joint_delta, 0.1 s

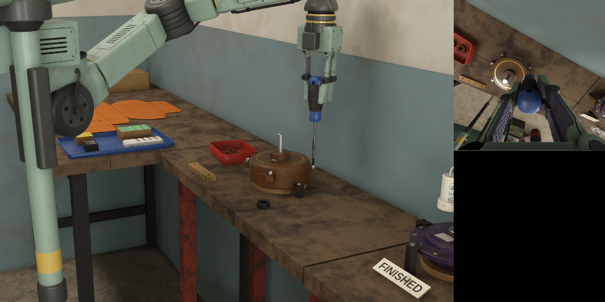R joints -10 117 85 76 64 101 -75, 695 -299 1024, -2 0 -100, 9 -100 0, 31. Torso joints 603. Base. Camera -400 -1068 1282, 69 66 -28, 69 -72 0

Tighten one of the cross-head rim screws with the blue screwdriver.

R495497493505503499213491
